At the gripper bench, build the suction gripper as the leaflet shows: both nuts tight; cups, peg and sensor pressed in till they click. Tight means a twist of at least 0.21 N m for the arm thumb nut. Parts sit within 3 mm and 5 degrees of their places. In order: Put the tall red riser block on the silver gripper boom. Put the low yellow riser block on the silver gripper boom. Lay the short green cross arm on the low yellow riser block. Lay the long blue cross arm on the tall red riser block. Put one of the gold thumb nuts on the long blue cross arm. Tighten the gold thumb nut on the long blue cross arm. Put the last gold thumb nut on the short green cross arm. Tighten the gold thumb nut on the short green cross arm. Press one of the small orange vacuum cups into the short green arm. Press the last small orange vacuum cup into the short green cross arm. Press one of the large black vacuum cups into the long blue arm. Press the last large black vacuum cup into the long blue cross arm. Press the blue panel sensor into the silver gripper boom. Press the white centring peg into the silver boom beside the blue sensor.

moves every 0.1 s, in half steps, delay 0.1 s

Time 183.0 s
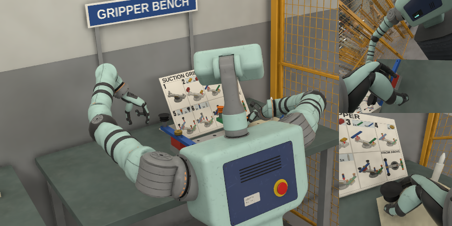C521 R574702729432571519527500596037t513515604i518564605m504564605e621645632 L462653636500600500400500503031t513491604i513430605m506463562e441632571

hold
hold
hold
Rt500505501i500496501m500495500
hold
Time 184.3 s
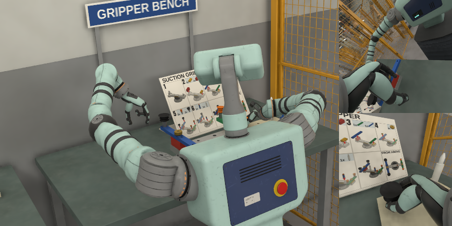C521 R574702729432571519527500596019t512521604i518555605m504551606e621645632 L462653636500600500400500503031t513491604i513430605m506463562e441632571

Ri500499500m500499500
Rt501507499i500495499m500498498
Rt501512497i500492497m500496497
Rt502516496i499490497m500495497
Rm500494497
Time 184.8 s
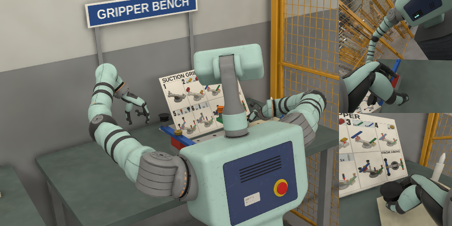C521 R574702729432571519527500596015t512523604i518552605m504550605e621645632 L462653636500600500400500503031t513491604i513430605m506463562e441632571

hold
hold
R499474494t501514496
R496450493
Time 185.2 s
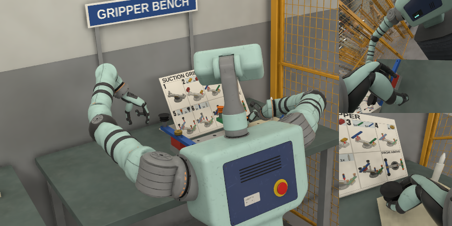C521 R574702728432571519527500596014t513524604i517552605m503549605e621644632 L462653636500600500400500503031t513491604i513430605m506463562e441632571

R491430475500494500500
R486420452500486500500t501515495i500491497
R480420435500480500500t501517494i500490496m500493497
R476424423500476500500t502519494i500489496
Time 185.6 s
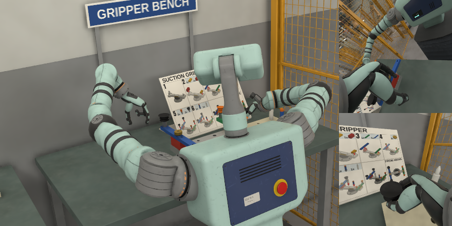C521 R572687722431571515521500598013t512524604i517551604m503549605e628633627 L462653636500600500400500503031t513491604i513430605m506463562e441632571

R475426419500474500500
R475426419498474500500
R473426420498474500500
R471428420498474500500
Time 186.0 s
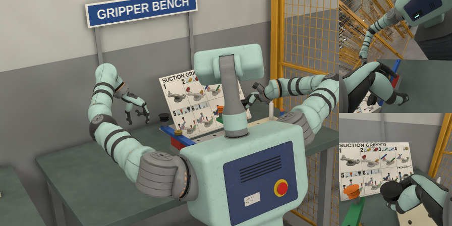C521 R568674707430571504505499600013t512525604i517551604m503549605e635627619 L462653636500600500400500503031t513491604i513430605m506463562e441632571

R463440418498476502500
R452458414500476502500
R438482417500478500500
R428498419498482500500
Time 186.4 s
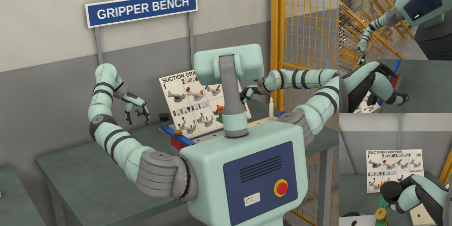C521 R559662687430571491486499599013t512525604i517551604m503549605e641622611 L462653636500600500400500503031t513491604i513430605m506463562e441632571

R426504419498484500500
R426506419500484500500
R426506417500484500500e485498517
R426506417498484500500t501519494i500490497m501492497e480498522
